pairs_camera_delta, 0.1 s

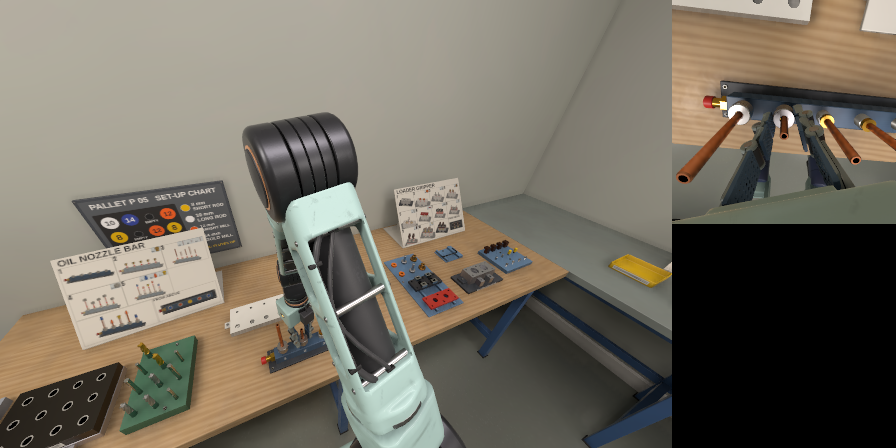R -103 342 684, -1 83 56, 73 -37 57, 30. Base. Camera 740, 0 -83 -55

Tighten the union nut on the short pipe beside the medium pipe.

position x=+0 y=+1 z=+1 rotation rx=-0.2 ry=+24.6 rz=+16.3 grip=-29 | base forward=+0 left=+0 turn_left=+0.0
